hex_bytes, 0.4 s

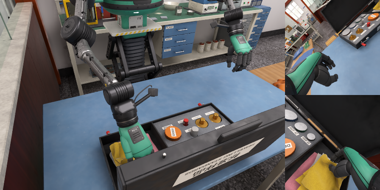R -2 492 322, -6 99 9, 54 10 -84, 0, tips 17 44 122, 21 60 126, 4 59 125, -13 56 122, -28 58 109. L 408 402 734, 0 100 -1, -27 1 96, 24, tips 15 -27 124, 21 -67 126, 4 -66 125, -13 -67 122, -28 -68 109. Base. Camera 546, 0 61 79, 100 -1 0

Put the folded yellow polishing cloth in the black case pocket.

7FD8307FF800800800C5A7F177681B8028668077FE84D8078008487FF806847800800800800800800800BEF800800800800800800800800800800800800800800800800800800
